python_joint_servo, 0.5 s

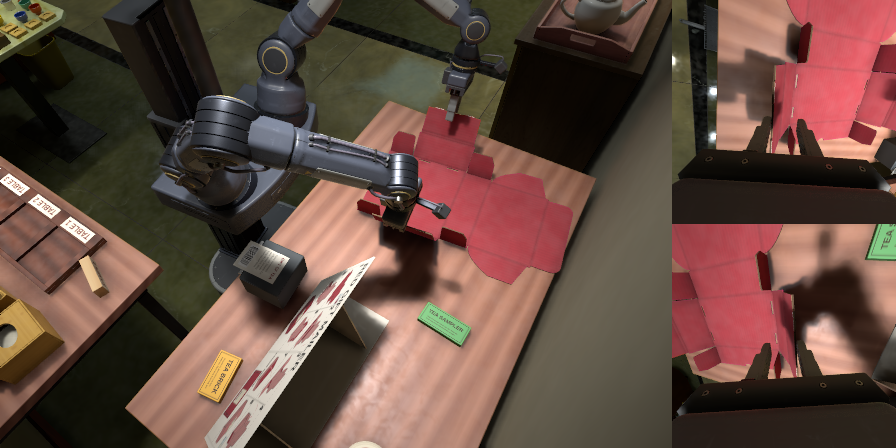R joints -1 43 14 85 -15 54 21, 531 -76 141, 0 29 -96, 0 -96 -29, 36. L joints 13 35 -3 81 -2 62 -14, 522 298 140, 0 -29 -96, 0 -96 29, 36. Torso joints 498. Base. Camera 688 -623 955, -30 47 -83, 89 45 -7
right.servo_j([-0.022, 0.749, 0.243, 1.485, -0.266, 0.948, 0.359])
right.gripper.move(0.036)
left.servo_j([0.230, 0.615, -0.045, 1.422, -0.027, 1.086, -0.252])
left.gripper.move(0.036)
torso.move(0.498)
base.move(0.000, 0.000, 0.000)

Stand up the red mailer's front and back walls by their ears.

right.servo_j([-0.117, 0.949, 0.191, 1.051, -0.319, 1.147, 0.351])
left.servo_j([0.208, 0.272, -0.068, 1.917, -0.080, 0.734, -0.230])
